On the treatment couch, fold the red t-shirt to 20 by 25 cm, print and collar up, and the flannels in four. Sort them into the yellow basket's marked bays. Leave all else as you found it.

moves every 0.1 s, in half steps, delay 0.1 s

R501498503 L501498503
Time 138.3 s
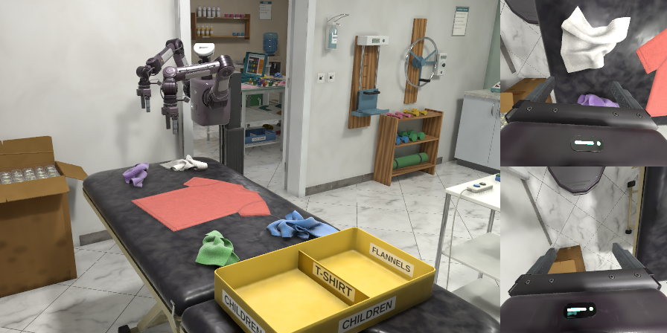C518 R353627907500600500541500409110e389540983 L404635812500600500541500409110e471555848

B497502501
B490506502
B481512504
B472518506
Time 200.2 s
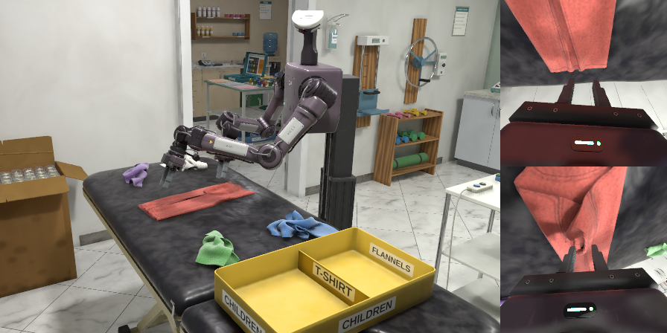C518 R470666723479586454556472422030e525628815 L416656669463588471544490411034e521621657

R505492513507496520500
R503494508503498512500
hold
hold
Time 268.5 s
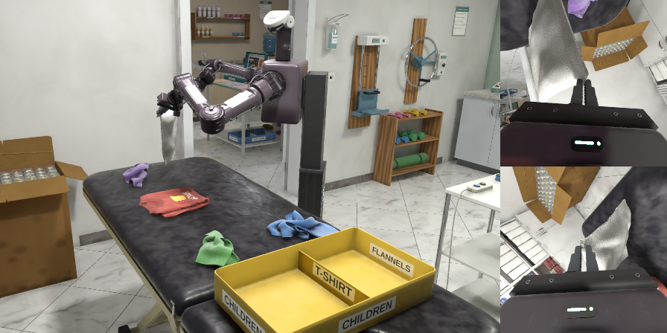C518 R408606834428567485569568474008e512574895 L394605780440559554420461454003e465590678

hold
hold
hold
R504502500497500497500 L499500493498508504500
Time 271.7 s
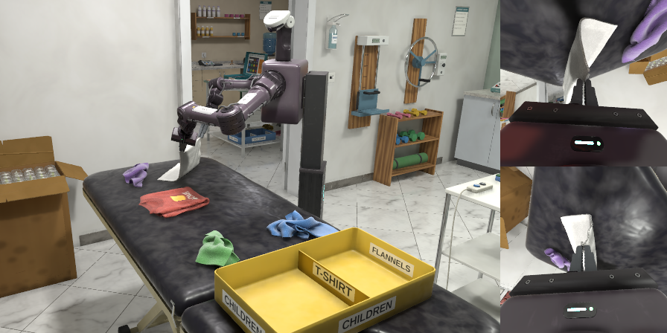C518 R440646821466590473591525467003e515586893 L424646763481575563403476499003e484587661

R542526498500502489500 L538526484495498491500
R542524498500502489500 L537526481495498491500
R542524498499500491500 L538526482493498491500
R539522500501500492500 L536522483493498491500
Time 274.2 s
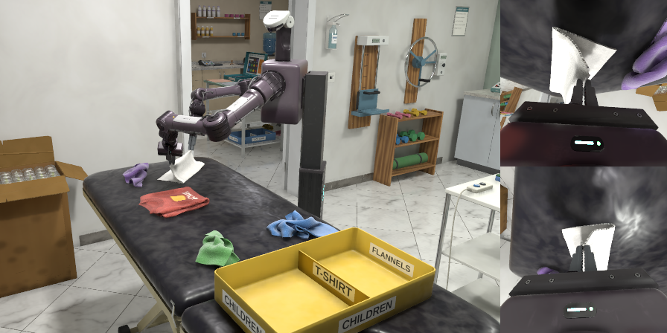C518 R425663823485594469594504466003e501590881 L409664765497582557400496500003e470597677

R466544518501500494500 L465542507494498493500
R471542516501500494500 L470542504495500496500
R477538514 L475538502495500496500
R484532513502502496500 L482532501496498494500
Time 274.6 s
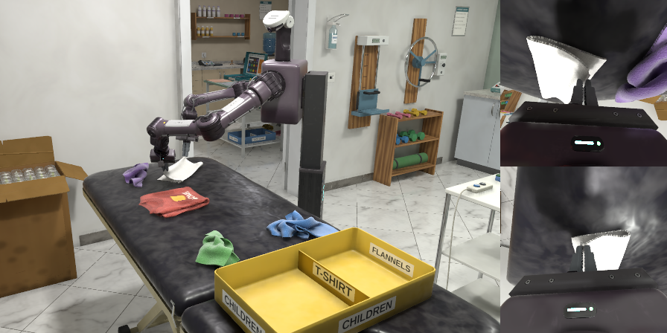C518 R418673825490594468594499467003e494591872 L402673767501583556400501501003e464600688

R491524511502502496500 L487522501
R496512509 L496512498
hold
hold
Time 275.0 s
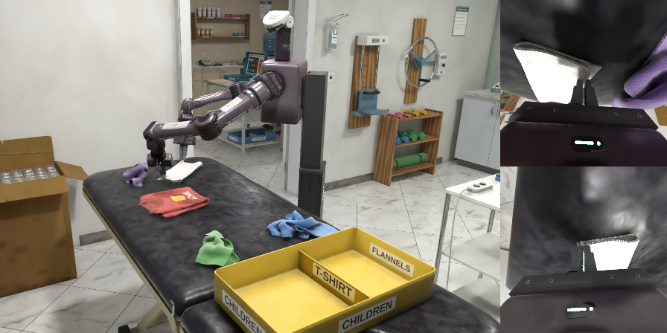C518 R415677825492594468594497466003e490592867 L399677768502583556400503500003e461601694

hold
R505506504500500500500 L503508497
R505512504500498500526 L504514500496500498526
R502508510 L501506498
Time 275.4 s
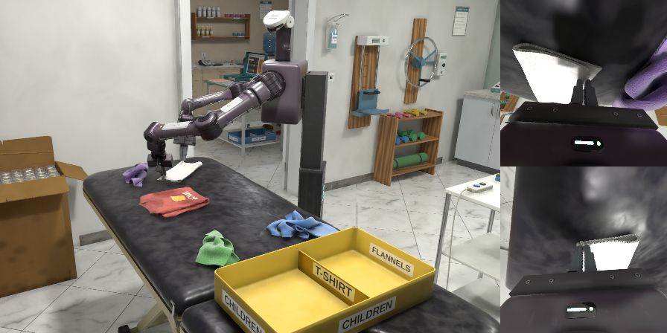C518 R415678825491594467594497467003e490592866 L399679768502583555400503500003e461601695

R500496515502500501528 L492494492498500499528
R495488526 L484486482499498502500
R493480532501500503529 L479480482500500504516
R494474528502500505500 L482476481500500504500
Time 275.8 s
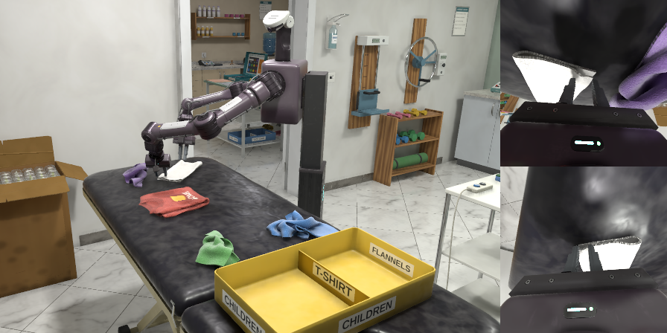C518 R414677829491594468594497467024e490591866 L396677766502583555400502500032e460600696

R499472522501500507500 L491472485502500505500
R504470517503500508500 L499468487501500507500
R508466512502500510503 L504464486501500509503
R510466511502500510500 L505464489502500510500
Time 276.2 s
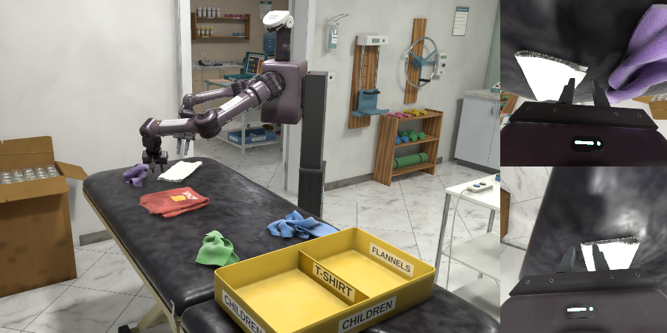C518 R413671834486594469594503467036e493589872 L394671762498583556400498500035e461598692

R511468509501500507500 L504468491503500508500
R510472507501500507500 L503472493502500505500
R509478504 L502478494502500505500
R507488503501500503500 L503486497
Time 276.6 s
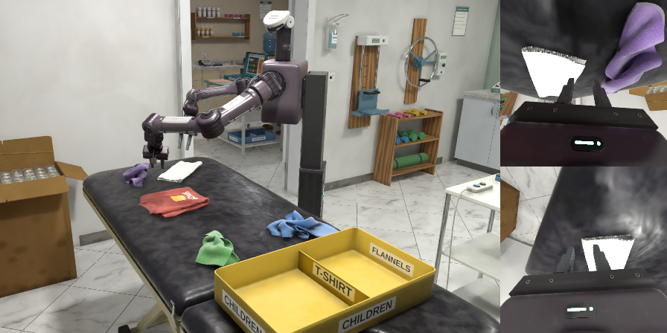C518 R415665836480594471594509467035e498588879 L394665760493582557400492500035e463596686

hold
hold
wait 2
B500500501
B500500508
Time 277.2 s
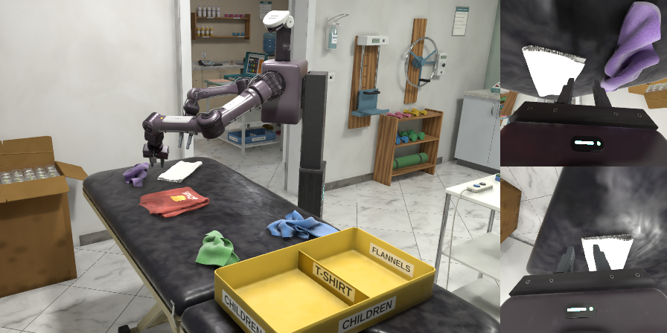C518 R415664836480594471594510467035e499588880 L394664760493581558400491500035e464596684

B500500521
B500500536
B500500549
B500500559
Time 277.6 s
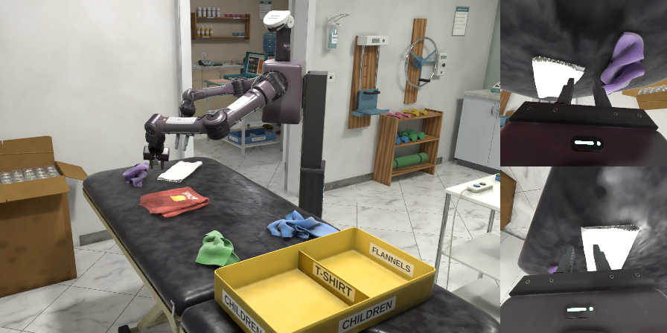C518 R411664825482594469596510475035e492588876 L396664747488581557401491492035e470596679

B500500566
B500500570
B500500571
B500500568
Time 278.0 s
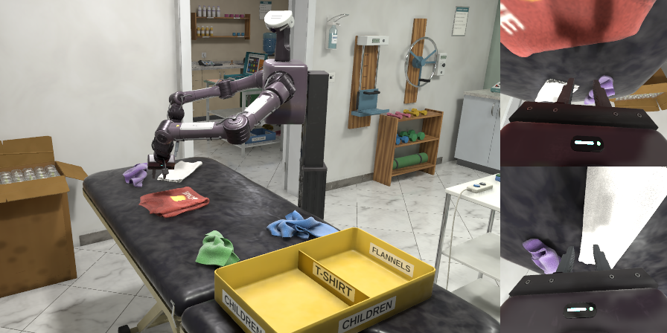C518 R403664794489594467599510495035e473588862 L404664715477581553404491472035e490596665

B500500562
B500500554
B500500542
B500500528
